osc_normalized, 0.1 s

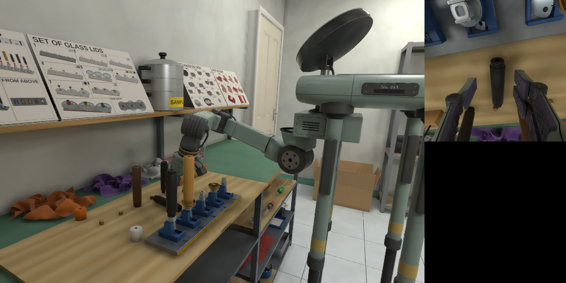R 545 313 84, 30 -7 -95, 20 98 -1, 56. Base. Camera 51 986 427, 47 -86 -19, -87 -48 3

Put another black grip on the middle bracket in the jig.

[0.000, 0.003, 0.002, 0.009, -0.003, 0.006, 0.07, 0.000, 0.000, 0.000]
